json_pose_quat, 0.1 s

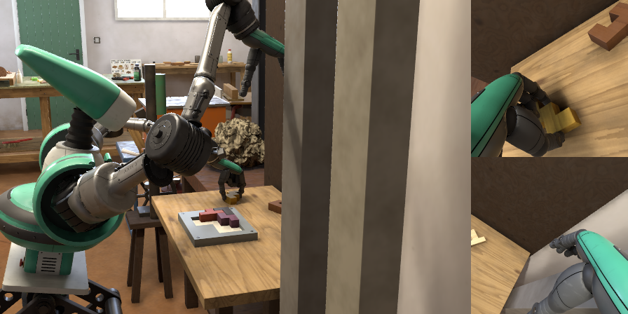R 479 -244 434, 0 0 -100, 100 0 0, 96, tips 15 -12 123, 21 106 124, 4 106 125, -13 107 122, -28 104 102. L 557 306 23, 0 0 -100, -97 -23 0, 25, tips 15 -19 124, 15 -74 125, 6 -44 69, -10 -40 61, -21 -40 55. Base. Camera 52 -1394 584, 28 93 -24, 96 -29 0
{"right": {"position": [0.479, -0.244, 0.434], "rotation": [0.001, 0.706, 0.708, 0.001], "gripper": 0.096, "thumb": [0.015, -0.012, 0.123], "index": [0.021, 0.106, 0.124], "middle": [0.004, 0.106, 0.125], "ring": [-0.013, 0.107, 0.122], "little": [-0.028, 0.104, 0.102]}, "left": {"position": [0.557, 0.306, 0.023], "rotation": [0.001, -0.785, 0.619, 0.000], "gripper": 0.025, "thumb": [0.015, -0.019, 0.124], "index": [0.015, -0.074, 0.125], "middle": [0.006, -0.044, 0.069], "ring": [-0.010, -0.040, 0.061], "little": [-0.021, -0.040, 0.055]}, "base": [0.000, 0.000, 0.000]}

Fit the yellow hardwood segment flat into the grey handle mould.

{"left": {"position": [0.558, 0.306, 0.036], "rotation": [0.001, -0.788, 0.615, 0.000], "gripper": 0.010, "thumb": [0.018, -0.056, 0.111], "index": [0.020, -0.037, 0.111], "middle": [0.006, -0.044, 0.066], "ring": [-0.010, -0.041, 0.058], "little": [-0.021, -0.040, 0.053]}}
